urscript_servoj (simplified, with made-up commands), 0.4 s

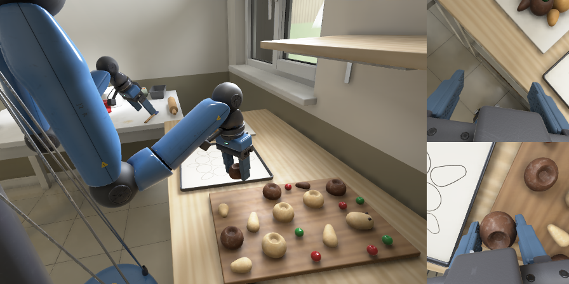R joints 10 1 119 0 -113 -10, 439 -279 86, 12 -2 -99, 0 -100 2, 50. L joints 6 -9 140 0 -100 0, 438 251 173, 52 5 -85, 10 -100 0, 94. Torso joints 680. Base. Camera 12 -675 459, 59 68 -43, 74 -67 -6
right: servoj([0.1721, 0.0178, 2.0751, -0.0032, -1.9717, -0.1711])
right: rq_move(120)
left: servoj([0.1018, -0.1522, 2.4513, 0.0030, -1.7490, -0.0028])
left: rq_move(0)
set_torso([0.680])
set_base([0.000, 0.000, 0.0000])

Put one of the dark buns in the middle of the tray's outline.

right: servoj([-0.0412, 0.1268, 1.9462, -0.0002, -1.9820, 0.0447])
right: rq_move(121)
set_base([0.000, 0.000, -0.0002])
